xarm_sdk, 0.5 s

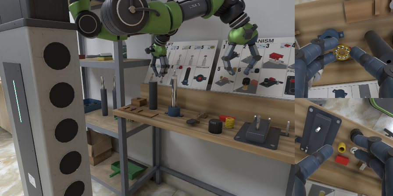R 372 -400 264, 0 0 -100, -50 86 0, 30, tips 0 -24 145, 12 23 147, -12 23 147. L 446 -10 220, 0 -2 -100, 24 97 -2, 17, tips 0 17 144, 12 -17 146, -12 -18 146. Base. Camera -339 -568 337, 75 61 -24, 63 -78 -1
right.set_servo_cartesian([371.6, -400.2, 264.1, 179.9, -0.2, -149.8])
right.set_gripper_position(199)
right.move_thumb(0.0, -24.1, 145.2)
right.move_index(11.5, 22.6, 146.7)
right.move_middle(-11.5, 22.6, 146.7)
left.set_servo_cartesian([445.9, -9.5, 219.9, -178.9, 0.1, 166.2])
left.set_gripper_position(112)
left.move_thumb(0.0, 16.6, 144.5)
left.move_index(11.5, -16.7, 146.1)
left.move_middle(-11.5, -17.6, 145.9)
base.move(0.0, 0.0, 0.0)

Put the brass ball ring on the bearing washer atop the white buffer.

right.set_servo_cartesian([371.9, -400.6, 263.7, 180.0, -0.2, -149.9])
right.set_gripper_position(203)
right.move_thumb(0.0, -24.3, 145.2)
right.move_index(11.5, 22.9, 146.8)
right.move_middle(-11.5, 22.9, 146.8)
left.set_servo_cartesian([493.9, -71.2, 257.1, -178.0, 0.0, 156.9])
left.set_gripper_position(13)
left.move_thumb(0.0, 7.8, 141.6)
left.move_index(11.5, -9.4, 143.9)
left.move_middle(-11.5, -10.6, 143.7)
base.move(0.1, 0.0, 0.0)
